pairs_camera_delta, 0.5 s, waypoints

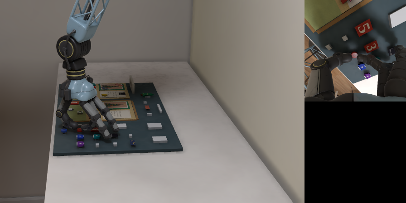R -236 90 1663, 3 95 32, 93 10 -36, 12, tips 0 -20 158, 30 114 165, 0 15 160, -30 114 165. Camera 1542, 3 -94 -34

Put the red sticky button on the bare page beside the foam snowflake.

position x=-9 y=-27 z=+20 grip=-12 thumb thumb_x=+0 thumb_y=+2 thumb_z=-1 index index_x=+0 index_y=-1 index_z=+0 middle middle_x=+0 middle_y=-2 middle_z=-1 ring ring_x=+0 ring_y=-1 ring_z=+1
